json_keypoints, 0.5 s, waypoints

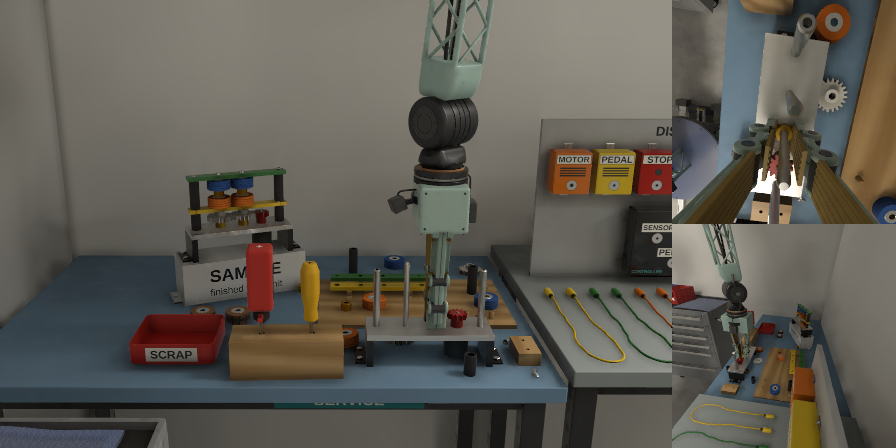R 680 128 55, 0 0 -100, 87 -49 0, 20. Camera -236 840 563, 84 -47 -29, -49 -87 0
{"arm": {"points": [680.2, 127.9, 175.4, 662.3, 137.8, 55.4, 697.6, 118.0, 55.3]}}

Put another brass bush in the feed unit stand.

{"arm": {"points": [680.8, 128.1, 183.4, 657.3, 141.3, 63.4, 704.1, 115.0, 63.4]}}
